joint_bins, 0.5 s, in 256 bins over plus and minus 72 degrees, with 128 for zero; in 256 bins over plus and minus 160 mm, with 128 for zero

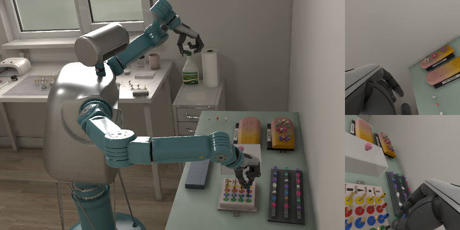R joints -44 107 57 71 125 -55 -41, 599 -506 92, 5 3 -100, 89 46 6, 0, tips 15 37 124, 16 57 126, 7 44 71. L joints 129 21 -60 96 78 -115 69, 515 83 336, 0 0 -100, -100 0 0, 7, tips 18 -31 106, 18 -63 108, 7 -43 74. Torso joints 150. Base. Camera 338 -1524 879, 4 89 -45, 99 -9 -9

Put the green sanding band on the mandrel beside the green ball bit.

124 130 129 120 134 127 120 0 128 128 128 128 128 128 128 128 128 128 128 128 128 128 128 128 20 128 128 128 128 128 128 128 128 128 128 128 128 128
